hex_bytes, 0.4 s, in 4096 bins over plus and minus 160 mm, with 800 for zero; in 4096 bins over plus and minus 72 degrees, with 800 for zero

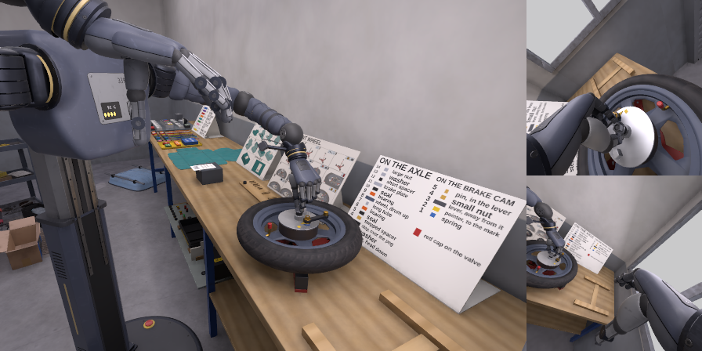R -108 64 382, 25 97 7, 93 -26 27, 96, tips 15 -11 124, 21 103 125, 4 105 126, -13 105 122, -28 103 103. L 115 364 760, 2 100 -4, -33 4 94, 7, tips 15 -31 124, 15 -62 126, 7 -44 74, -10 -40 66, -22 -40 59. Base. Camera 523, 1 34 94, 100 -2 0

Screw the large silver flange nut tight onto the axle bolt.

800800800800800800000800800800800800800800800800800800800800800800800800800800800800FFF83566F7528519917368008007D88008017DD80A8007EE800800800
